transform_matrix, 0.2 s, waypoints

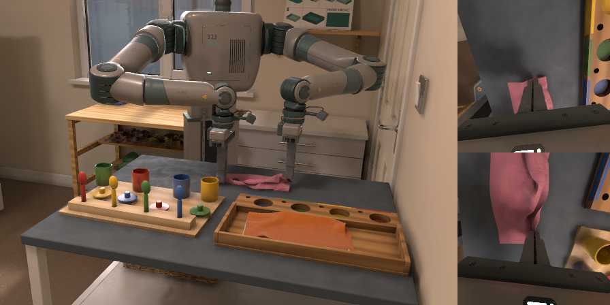R 523 -106 21, 0 0 -100, 88 -48 0, 2. L 596 89 46, 0 0 -100, 87 -49 0, 1. Base. Camera 1738 -414 505, -92 25 -30, 25 97 3
right matrix: 0.483 0.876 0.002 0.523 0.876 -0.483 0.000 -0.106 0.001 0.002 -1.000 0.021; gripper: 0.002
left matrix: 0.485 0.874 0.003 0.596 0.874 -0.485 -0.002 0.089 0.000 0.004 -1.000 0.046; gripper: 0.001
base: 0.000 0.000 0.000

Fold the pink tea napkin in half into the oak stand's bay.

right matrix: 0.483 0.876 0.002 0.524 0.876 -0.483 -0.001 -0.106 0.001 0.002 -1.000 0.021; gripper: 0.005
left matrix: 0.485 0.875 0.000 0.586 0.875 -0.485 -0.001 0.096 -0.001 0.001 -1.000 0.034; gripper: 0.000
base: 0.000 0.000 0.001
